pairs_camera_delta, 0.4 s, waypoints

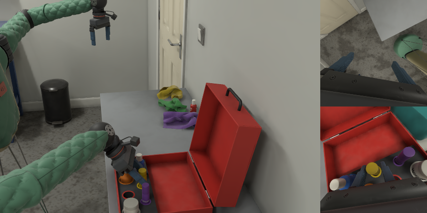R -57 239 1224, 64 70 32, -4 45 -89, 40. L -317 -355 1936, -1 90 44, -50 38 -78, 110. Base. Camera 831, 1 -90 -45

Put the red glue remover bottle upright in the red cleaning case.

R: position x=-16 y=-65 z=-23 rotation rx=+0.0 ry=-0.5 rz=+0.0 | L: position x=+0 y=+0 z=+0 | base forward=+0 left=+0 turn_left=+0.0
